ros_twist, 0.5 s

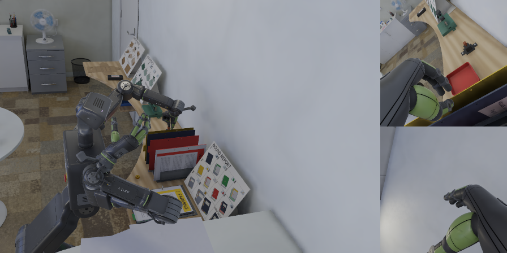R 140 -298 1512, 32 76 56, 75 -56 34, 96, tips 15 -12 123, 21 106 124, 4 106 125, -13 107 122, -28 104 102. L 544 389 1040, 1 6 -100, 1 -100 -6, 12, tips 15 -33 124, 24 -60 125, 6 -60 125, -10 -40 66, -22 -39 60. Base. Camera -91 -1352 2117, 35 80 -50, 93 -34 10

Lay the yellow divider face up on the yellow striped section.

right_twist: {linear: {x: 0.000, y: 0.001, z: 0.000}, angular: {x: 0.00, y: 0.00, z: 0.00}}
right_gripper: {position: 0.096}
right_thumb: {thumb_x: 0.000, thumb_y: 0.000, thumb_z: 0.000}
right_index: {index_x: 0.000, index_y: 0.000, index_z: 0.000}
right_middle: {middle_x: 0.000, middle_y: 0.000, middle_z: 0.000}
right_ring: {ring_x: 0.000, ring_y: 0.000, ring_z: 0.000}
right_little: {little_x: 0.000, little_y: 0.000, little_z: 0.000}
left_twist: {linear: {x: 0.000, y: 0.004, z: -0.049}, angular: {x: -0.05, y: 0.00, z: 0.00}}
left_gripper: {position: 0.006}
left_thumb: {thumb_x: 0.000, thumb_y: -0.008, thumb_z: 0.000}
left_index: {index_x: 0.000, index_y: 0.005, index_z: 0.000}
left_middle: {middle_x: 0.000, middle_y: 0.007, middle_z: 0.000}
left_ring: {ring_x: 0.000, ring_y: 0.000, ring_z: 0.000}
left_little: {little_x: 0.000, little_y: 0.000, little_z: 0.000}
cmd_vel: {linear: {x: 0.000, y: 0.000}, angular: {z: 0.000}}
